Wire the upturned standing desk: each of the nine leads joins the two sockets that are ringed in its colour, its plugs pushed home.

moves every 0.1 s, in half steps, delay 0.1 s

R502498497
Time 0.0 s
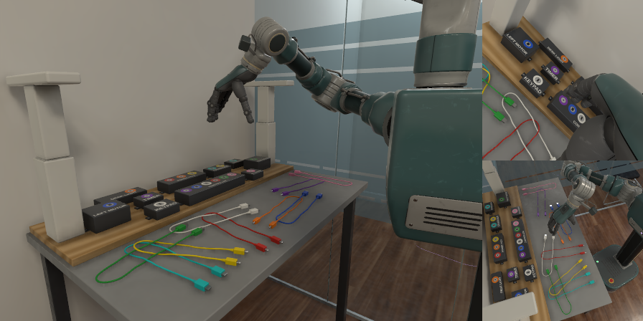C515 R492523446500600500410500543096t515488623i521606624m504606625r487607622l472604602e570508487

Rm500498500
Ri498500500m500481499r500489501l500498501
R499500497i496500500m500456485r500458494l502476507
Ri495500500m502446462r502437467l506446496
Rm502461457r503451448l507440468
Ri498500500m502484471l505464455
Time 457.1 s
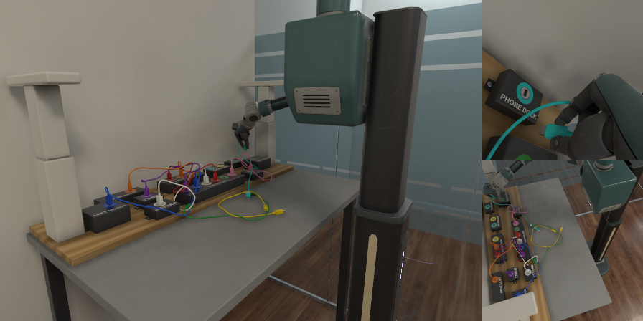C515 R503572607519594528434491575004t511533626i515559627m506544566r490542558l479541553e588504552

R606506459474508531500t505521494i503479493
R609510462475508529500t506522493i504478492m500501498
R611516463477510530500i504478493
R603516467478510528500
R566512478485506519500t505520494i502480493
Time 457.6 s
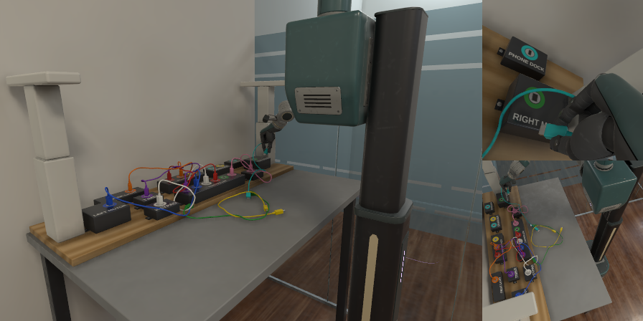C515 R530575596493600505442492581004t511534626i517559628m506545563r490543557l478542551e618495543

R526504491t505516496i499485495
Rt506515496i499487496m500499501
Rm500499502r500500501l500499501
R499498497t506517496m500499502
Rm500500502r500499502
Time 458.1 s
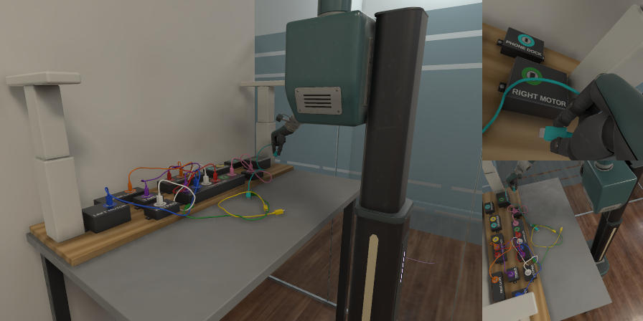C515 R538576593485599499445493583005t510531626i517556627m507545563r490543556l478542551e624491540

B496501501
B484502502
B471503504
B463504505
B467504504
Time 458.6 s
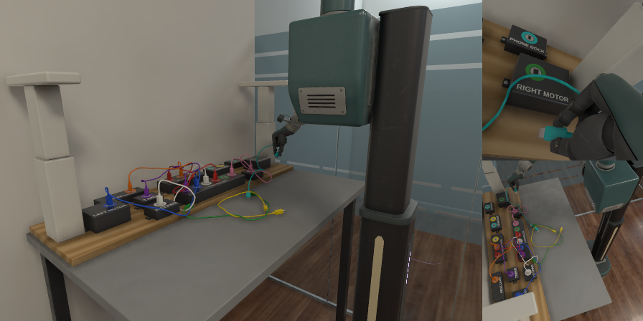C515 R540576589485599498445493583005t510531626i517556627m506545566r490542558l478541552e628491536

B480502503
hold
hold
hold
hold
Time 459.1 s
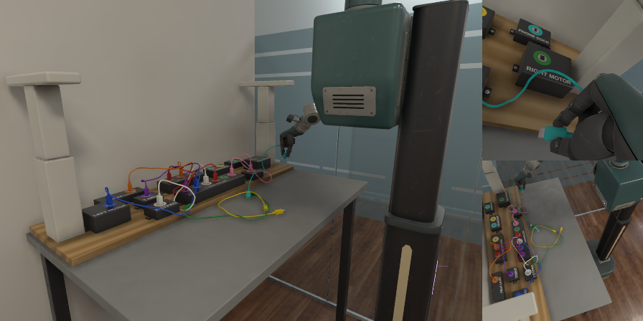C515 R546576582485599499444493582005t510531626i517556627m506545566r490542558l478541552e633492530

hold
hold
hold
hold
hold
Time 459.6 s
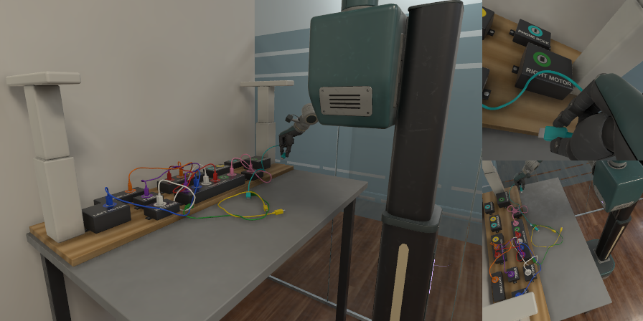C515 R546576582485599499444493582005t510531626i517556627m506545566r490542558l478541552e633491531

hold
R542512485492502511500
R580524475484504523500
R574520478486504520500t506518496l501500501
R536510486492502511500t506517496
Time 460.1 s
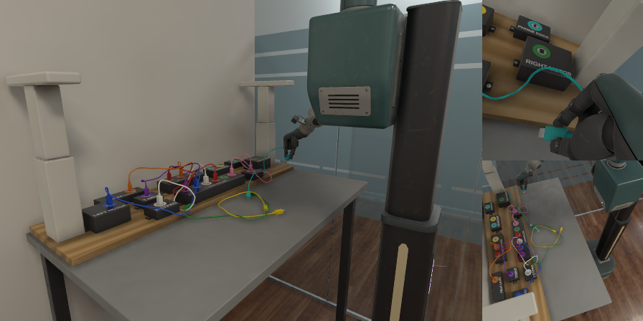C515 R553579580478597493446493584005t510531626i517556627m506545566r490542558l478541552e637488528

R508506491497500505500t506518496
R507506493498500503500t506517496
R508504491498500503500
R511504491498500503500
R511504491498500503500
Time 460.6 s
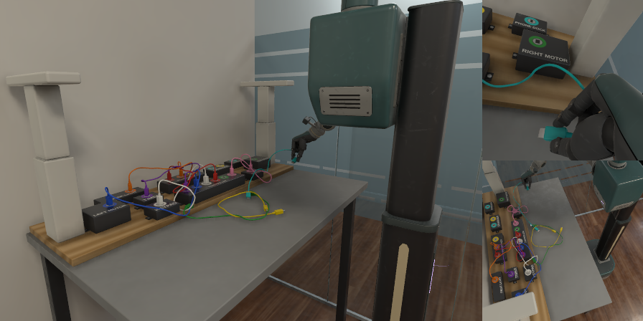C515 R559580578471595489447493584005t510531626i517556627m506545566r490542559l478541553e639486526

R511504491498500503500
R513504492498500503500
R513504492498500503500
R511504491497500505500
R505504489
